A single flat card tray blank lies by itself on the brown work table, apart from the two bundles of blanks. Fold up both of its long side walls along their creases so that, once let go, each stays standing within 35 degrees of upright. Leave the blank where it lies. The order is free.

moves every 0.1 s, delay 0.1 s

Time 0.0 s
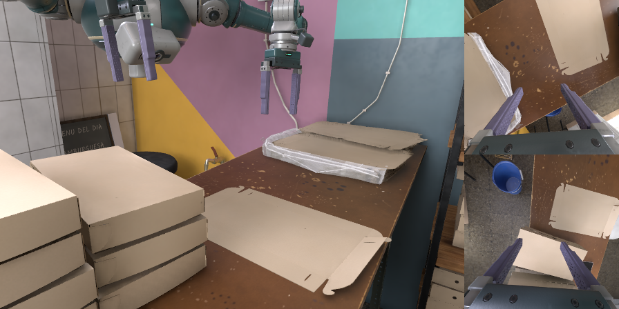C516 R455509405510600502584493446080e397463416 L528532450498599488416491446080e541479512

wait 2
Le498509499
Le496515498
Le495518498
Le495516498
R504503500501504499490 L504500493498499500464e497512495
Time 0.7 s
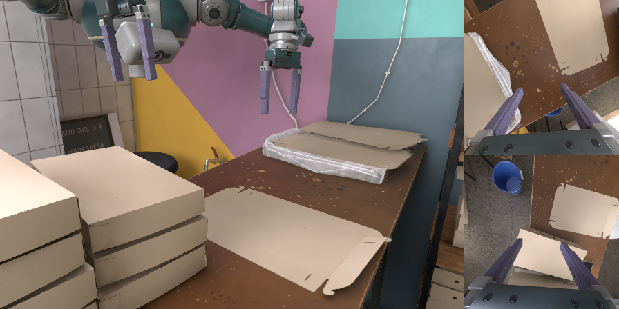C516 R455509405510600502584493446080e397463416 L528532450498599488417491446080e540484511

R511507501502511496500 L511498481495497499500e501503492
R517510501503517494500 L519496469492494498500
R520510501503519493500 L524494462489493498500
R520511501503519493500 L525494458488493498500
R520511501503519493500 L525494457487493498500
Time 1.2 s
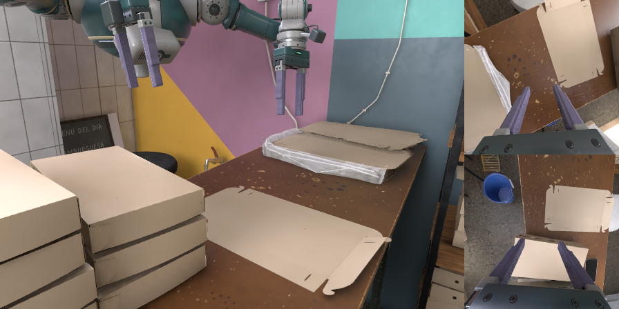C516 R461512405517599503571490430070e398466416 L535530440500598478420487441045e541485507

R520511501503519493500 L525494456487492497500
R519510500503519493500 L526494457487492497500e504492484
R519510500503519493500 L527494457487492497500e501502481
R519510500503519493500 L526493457487492498500
R519510500503519493500 L525493456487492498500
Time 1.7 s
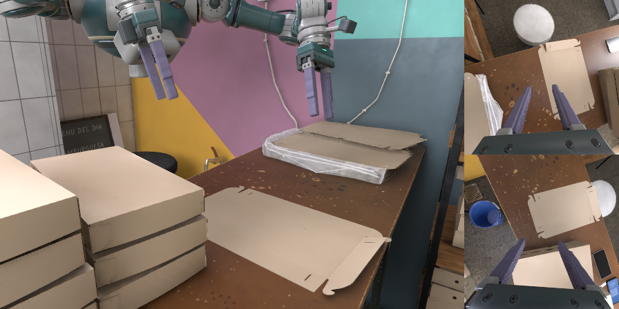C516 R471518406529596501543488410070e400471417 L548528419509591459427478435044e543480499

R519509500503519493500 L525494456487493498500
R519508500503519493500 L525495457487493497500
R519506500503519493500 L525495458488492497500
R519505500503519493500 L526495458488492497500
R519505499503519493500 L526495457487492498500
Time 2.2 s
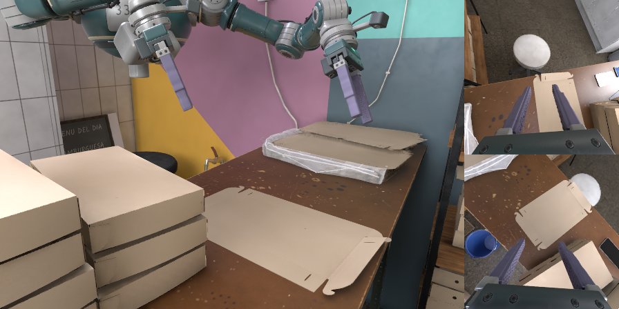C516 R480522406539592495510490401070e403476418 L561525398518580443435467432044e540489486

R519507500503519493500 L525497459487492498500
R518509500503519493500 L524500461488493498500
R518513500503518494500 L520503467490494497500
R517517499503518494500 L516505473492495498500
R513516499503514495500 L511504483494496498500
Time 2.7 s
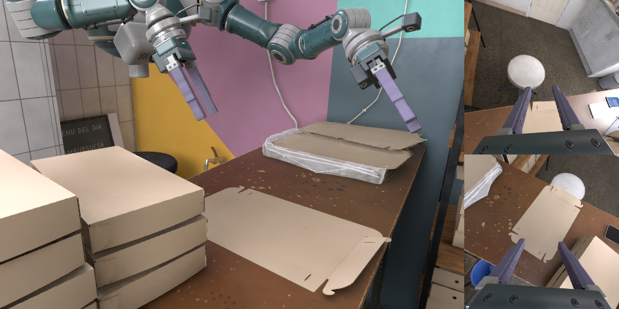C516 R490526406546587485476496403070e407480420 L574524379528567432442456432044e534491470

L505503492497498499500
R502503500
hold
hold
hold
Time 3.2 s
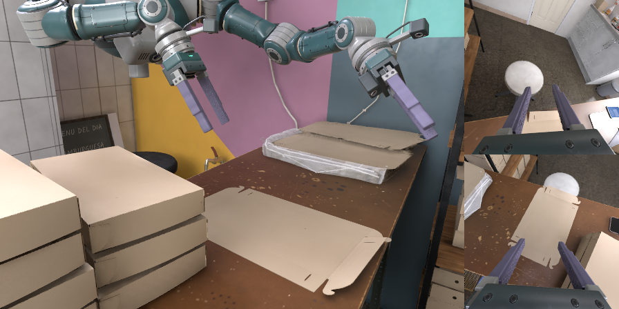C516 R493530406548586482465500406070e409483422 L576525375532563430443453432044e531491466

R500503500e499505500 L500503500e499504499
R500509500e499511500 L500509500e499510499
R499517500e500517500 L500517500e499517500
R500522500e499522500 L500523500e499521500
R500528500e499525501 L500528500e499524500
R500527500e500525501 L500528500e499524500
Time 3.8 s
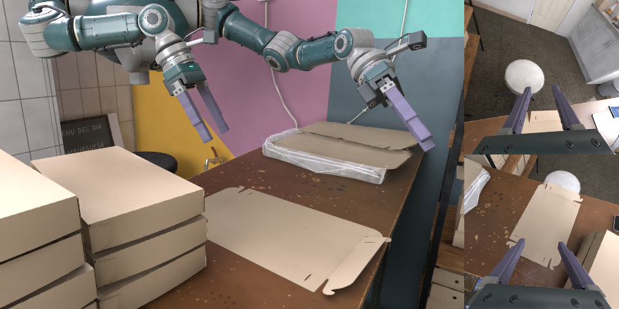C516 R493536406548586482465500406070e409489422 L576531375532563429443453432044e531497466

R500525500e500523500 L500525500e500523500
R500522500e500522500 L500522500e500523500
R500521500e500522500 L501521500e500522500
R500521500e500522500 L500521500e500522500
R500522500e500522500 L500521500e500522500
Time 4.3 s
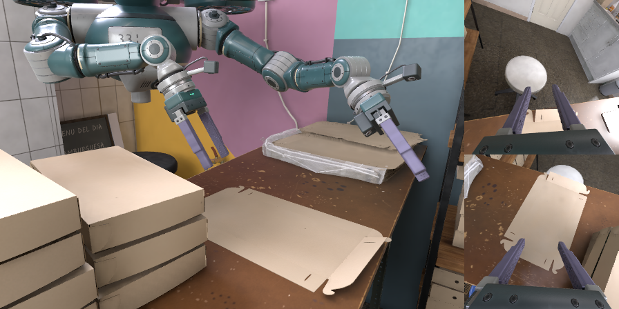C516 R493549406548586482465500406070e409501423 L576544375532564430443453432044e531508466

R500521500e500522500 L500521500e500522500
R500521500e500522500 L500522500e500522500
R500522500e500522500 L500522500e500522500
R500522500e500522500 L500521500e500522500
R500520500e500521499 L500520500e501521500
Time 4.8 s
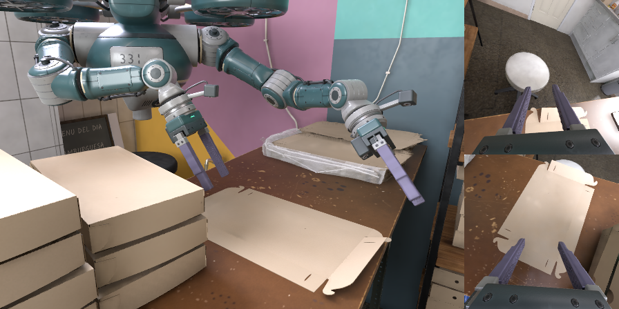C516 R493560406548586482465500406070e409512423 L576555375532563429443453432044e531519466

R500516500e500519499 L500516500e502520500
R500510500e500513499 L500510500e501514500
hold
hold
hold
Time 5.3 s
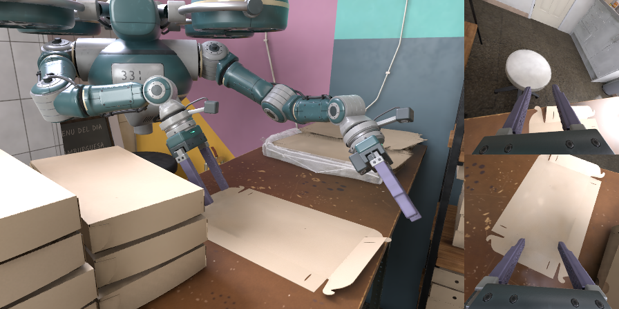C516 R493567406548586482465500406070e409520422 L576561375532563430443453432044e531527466

hold
hold
R499510499 L500503500
R499518499 L500505500
R498520499 L500506500
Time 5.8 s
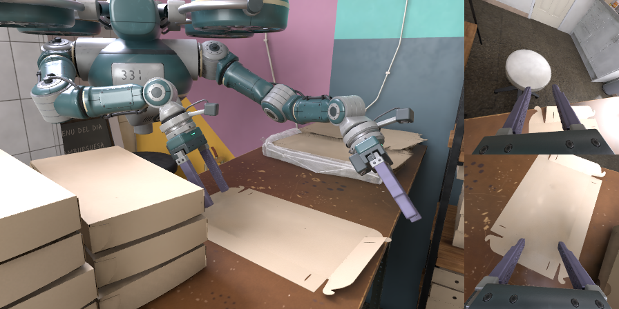C516 R493569405548586482465500406070e409520422 L576562375532563429443453432044e531527466

R500515500 L499506501
R501508497499501500500 L499505500
R504505495 L500505500
R507505491 L500505500
R510505487500500500500 L500505500
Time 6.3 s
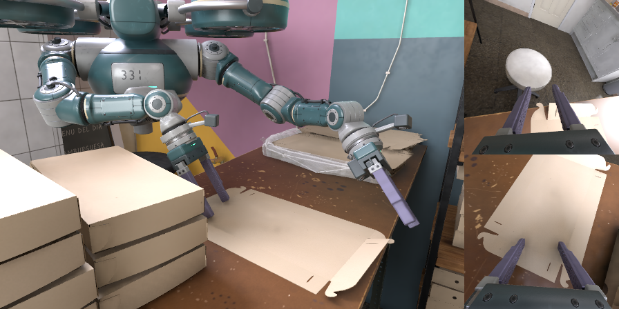C516 R494573404549585481464500407070e409523424 L576565375532563429443453432044e530528466

R512505484 L500505500
R513505482 L500505500
R512505483 L500504500
R512505484 L499504501
R509505488 L499504501
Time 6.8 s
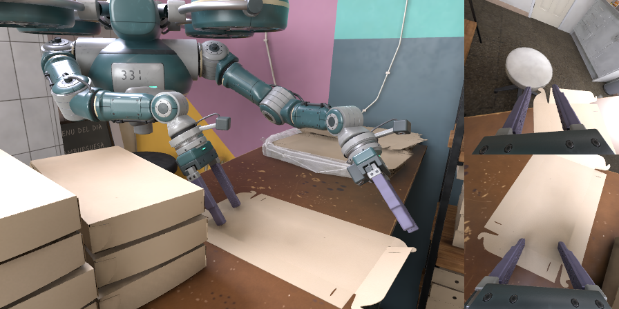C516 R500573397549585482465500406070e417520426 L576567375532563429443453432044e530529465

R506505492
R502505496 L500502500
hold
hold
hold
L500506499
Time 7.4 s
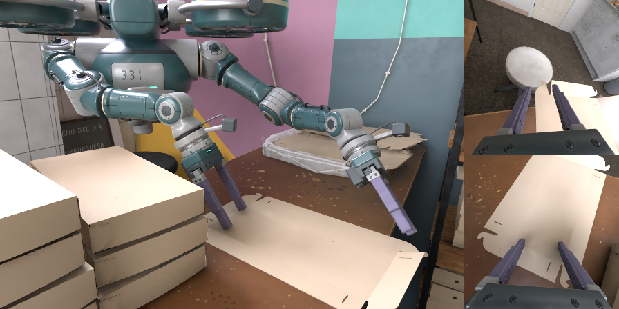C516 R502573394549585481465500406070e423518429 L576568375532564430443453432044e530529466

L499512499
L497514497
L495511495
L493504492
L493497492
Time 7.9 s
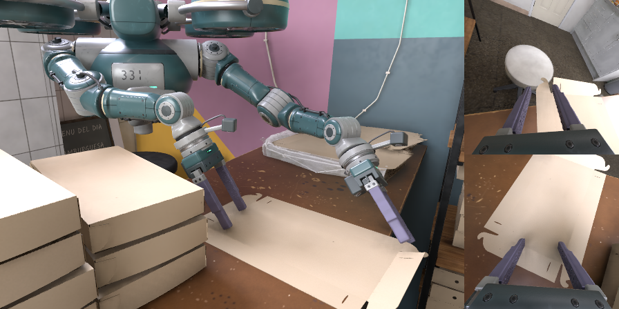C516 R502573394549585481465500406070e423518429 L575573373532563429443453432044e528530464

L495492494
L497491497
L497490498
L496489499
L493490500
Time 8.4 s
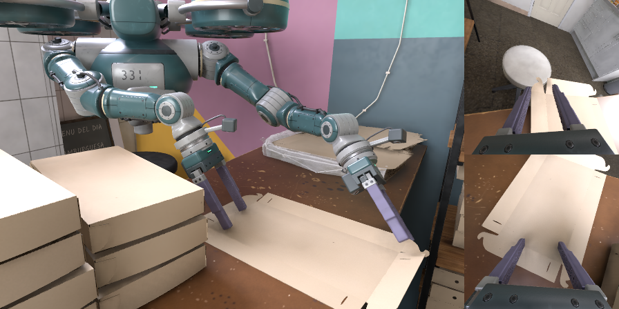C516 R503573394549585481464500407070e423518429 L573570371532564430443453432044e527529462

L490494503500500500491
L488501507
L489506509
L493507507500500501500
hold
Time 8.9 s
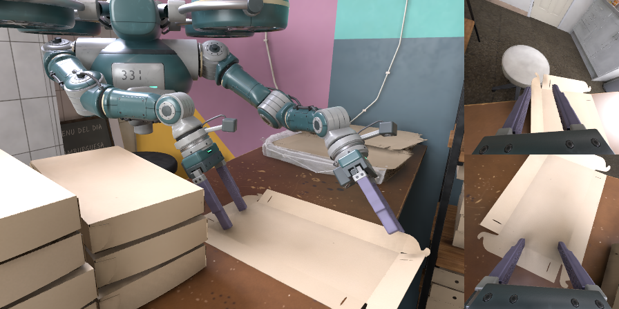C516 R503573394549585481464500407070e423518429 L568568373532563430443453432042e529532467

hold
L499500500500500500464
hold
hold
R498505501
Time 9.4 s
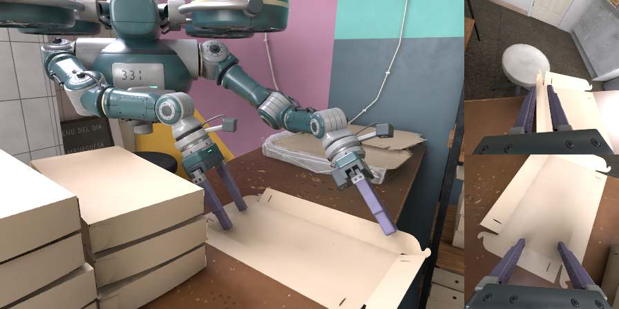C516 R503573394549585481464500407070e423518429 L568568373532563430443453432018e529533468

hold
hold
R498504501500500501510 L500503502502499500500
R498499501 L499502501506499496500
R498493501 L498502500511499491500
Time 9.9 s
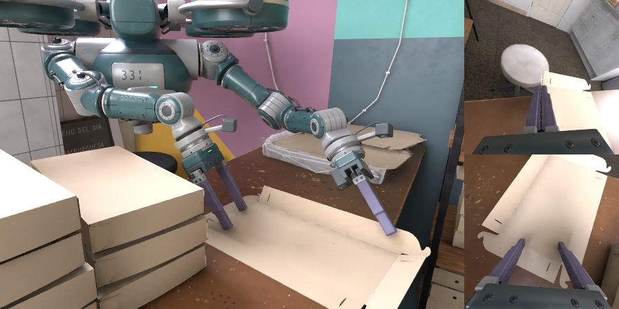C516 R503573394549585481464500407070e423518429 L567568373532563429443453433000e529533468

R498485501501500501500 L497502499514500489500
R498480501 L496502500515501488500
R495481503503504500500 L494502502516502488500
R492485504505508500500 L492503504515503488500
R490490505506510500500 L490503506515504488500
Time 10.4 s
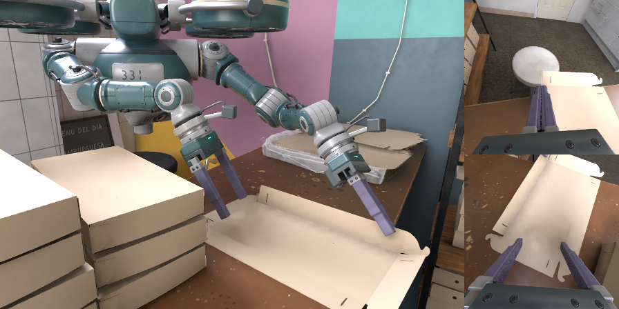C516 R502566394548586481462501407080e421515427 L566567372543570443436479426000e526529461

R490493505506510500500 L488503507514504488500
R489496505507510500500 L487504508514505488500
R489497505507510500500 L487504508514505488500
R489497505507510500500 L487504508515505487500
R490498505506510501500 L486505508514505487500
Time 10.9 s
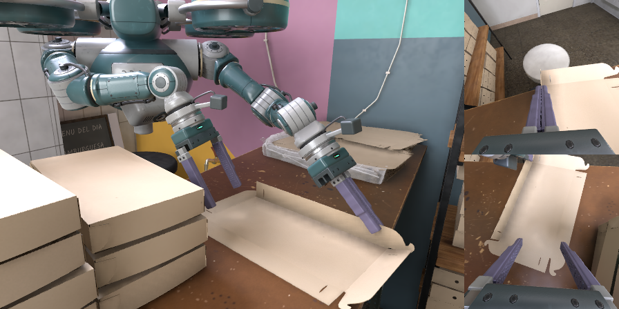C516 R497562396545588483447511416080e417514424 L561567375555571455430510430000e523529457

R489498505506510501500 L487505507514505487500
R490498506506510500500 L489505506513504487500
R489498505507510500500 L491506504513503487500
R489498505507510500500 L493506503512502489500
R490497505507510500500 L496504503505501498500
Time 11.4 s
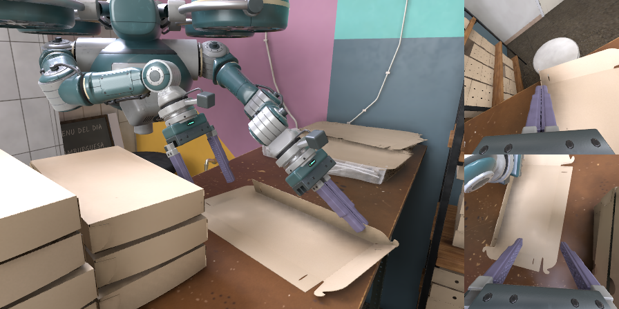C516 R492561398542590484433519429080e414515423 L556568377568565466431541440000e519529453

R490499505506509500500 L499503504497500509500
R494507505504506500500 L502501504492500517500
R497514503 L502501504492500519500
R498518501 L502501504492499518500
R499517500 L502501504492499518500
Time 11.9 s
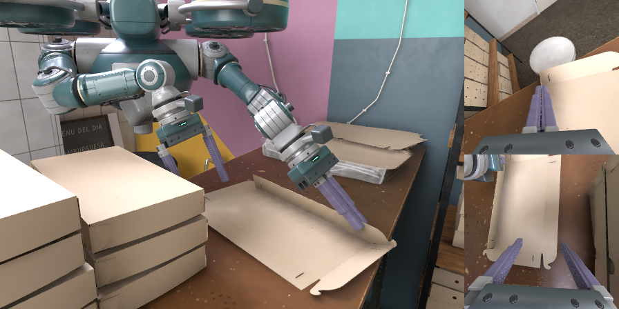C516 R489562400540591487424525439080e411516422 L556567378560570462426530439000e522529456

R499513500 L502501503491499518500
R500509501 L502501503491499516500
R499505500 L501501503494499510500
hold
L499502501500499501500
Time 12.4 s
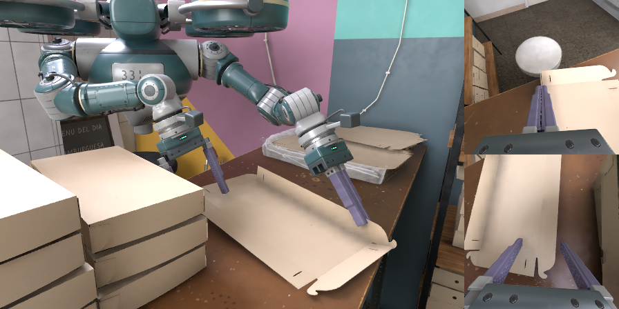C516 R488568400540591487425524439080e411519423 L558567379541577451423501436000e528529463

L499502500
hold
R502500503
R507498506
R508497506 L499502501
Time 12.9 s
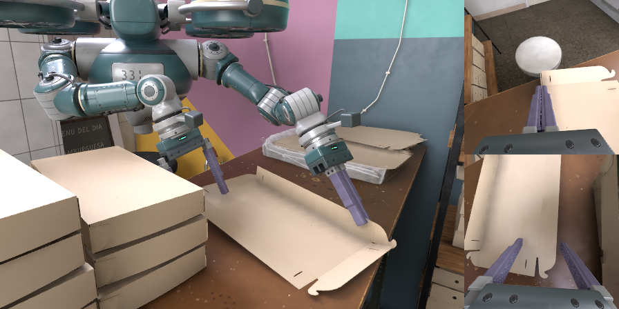C516 R488568400540591487425524439080e411519423 L558567379542577451424500435000e528529463

R504496502499498500500 L499502502500499500500
R500496499498497499500 L498502502499498499500
R499497498498497498500 L498503503498497499500
R499497498498497497500 L498503504498496499500
R500498499497496497500 L498503505498496499500
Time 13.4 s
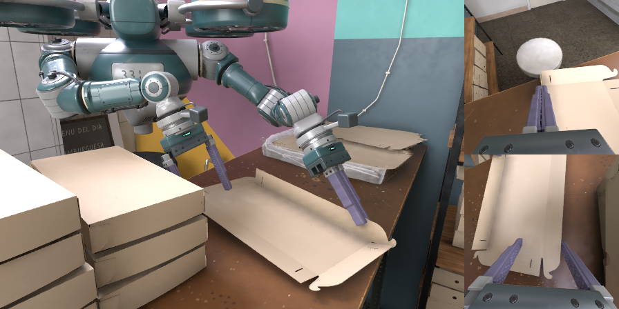C516 R490566401541590486426524437080e412518423 L558567379544575450425500434000e528530464

R501498500497496498500 L497504505499496499500
R502498501498496498500 L497504505499496499500
R503497502499496498500 L497504505500495500500
R504498503500495499500 L497504506501494500500
R505499505500495500500 L497504506501494501500
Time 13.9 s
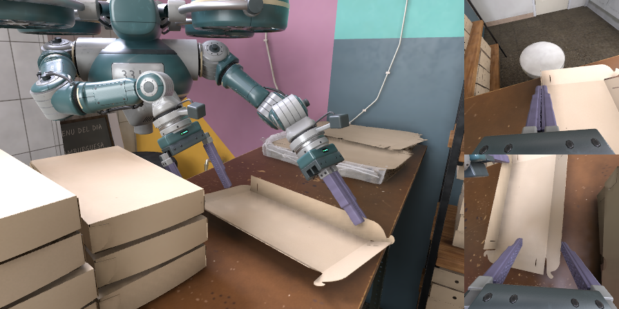C516 R491565400545588485431524431080e410519422 L557567381549571450429500430000e528532466

R506499506500495500500 L497504506501494501500
R505499506500496500500 L497504505501494502500
R505500506500496500500 L497504504501495501500
R503501505 L497504504
R501501504
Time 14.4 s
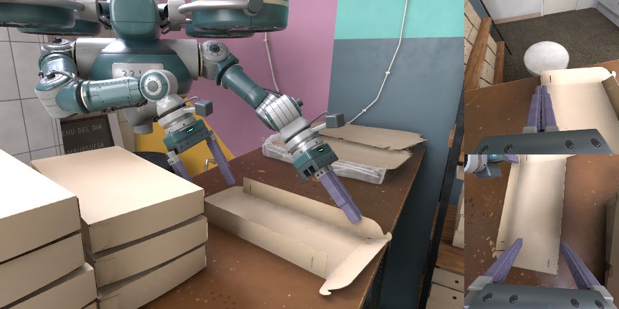C516 R493564402546588489437524426080e412518423 L556567382553571453434500425000e527533465

hold
hold
hold
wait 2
R499501502
hold
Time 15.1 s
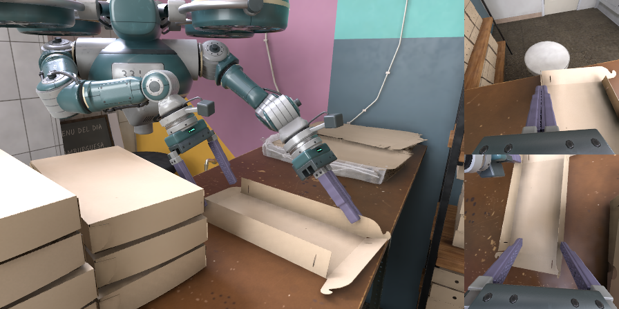C516 R494564403547588489438524426080e412518423 L556567383553571454435500424000e527533465

hold
hold
R494499496 L499504502501498501534
R490497491
R488493489
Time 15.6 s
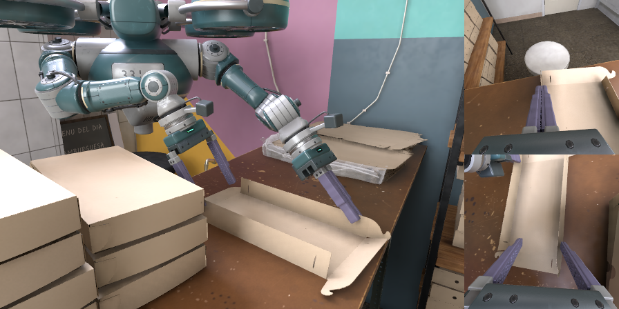C516 R493564402547588489438524426080e412518423 L556567383554571454435500424000e527533465

R490489491 L498502502
R494482495 L494494505501500501500
R497475497 L489483509501500501540
R496469499 L484475515500500500540e504501506
R492467502 L479472519500500500540
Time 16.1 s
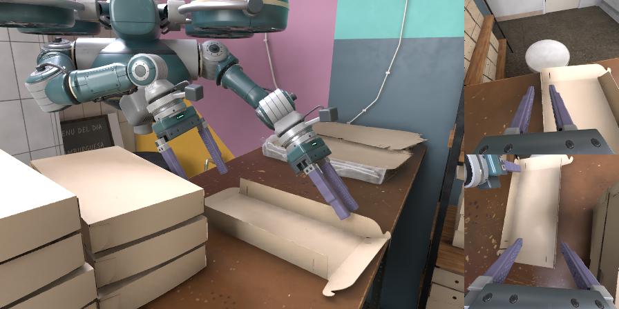C516 R489556399547588489438524426080e409514420 L553564385553572455436500423035e527533466

R489469503 L478472519500500500540
R490473502 L482475516
R494483501 L490485509
L496494503
hold
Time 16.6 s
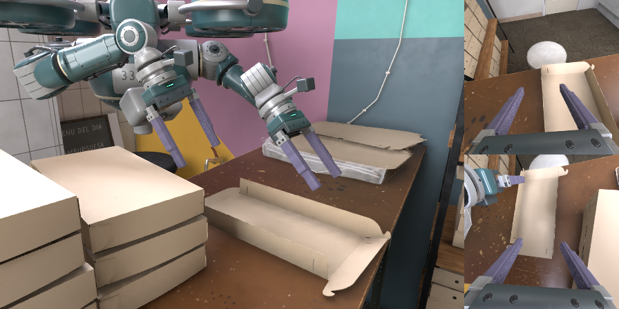C516 R485543400547588489438524426080e406508418 L545553393553572455436500424080e529533468

L500500500
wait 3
R501500499
hold
hold
R501500500
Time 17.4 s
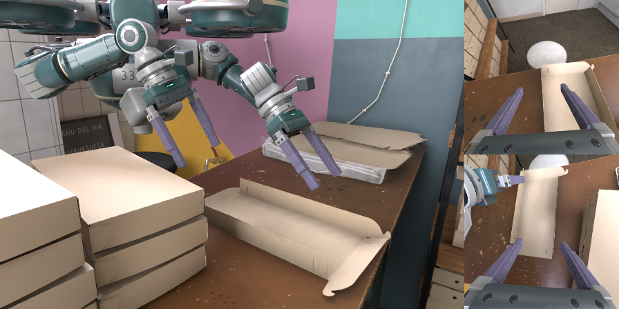C516 R485543400547588489438524426080e406508418 L545553393553572455436500423080e529532467

hold
hold
hold
hold
hold
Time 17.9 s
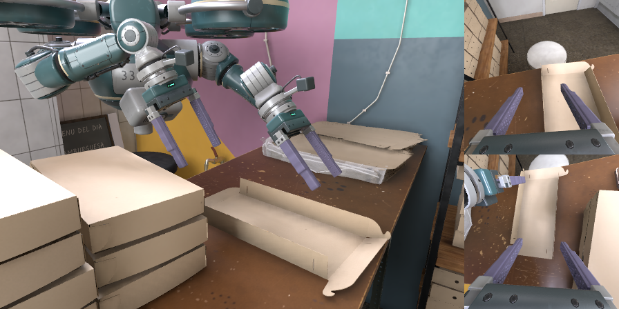C516 R486543400547588489438524426080e406508418 L545553393553572455436500423080e529532467

hold
hold
hold
hold
hold
